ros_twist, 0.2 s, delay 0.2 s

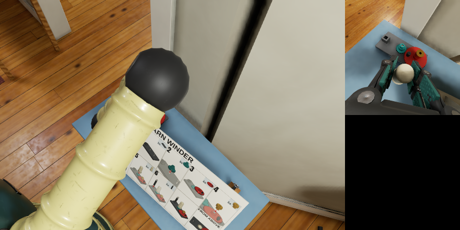R 647 -26 105, 60 6 -80, 11 -99 1, 33. Camera 298 -434 1167, 38 24 -89, 59 -80 4

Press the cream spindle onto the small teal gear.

twist: {linear: {x: 0.180, y: 0.040, z: 0.017}, angular: {x: -0.01, y: -0.01, z: 0.11}}
gripper: {position: 0.018}
